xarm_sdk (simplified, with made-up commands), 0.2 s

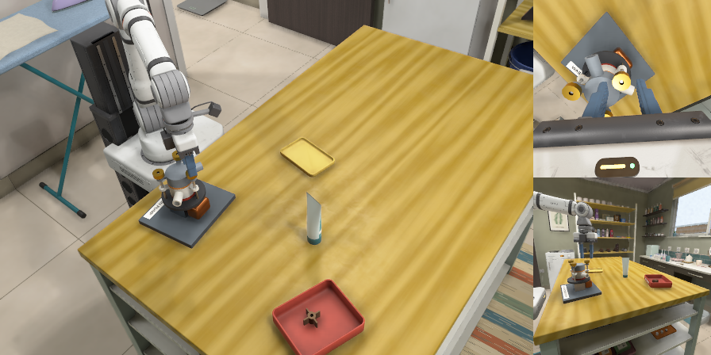R 465 -200 193, 0 0 -100, 88 -47 0, 40. Camera 1236 -738 1025, -49 52 -70, 77 63 -7
arm.set_servo_cartesian([465.0, -199.5, 193.0, 179.8, 0.0, 62.0])
arm.set_gripper_position(309)

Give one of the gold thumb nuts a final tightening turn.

arm.set_servo_cartesian([464.7, -199.2, 184.4, 179.8, 0.0, 61.9])
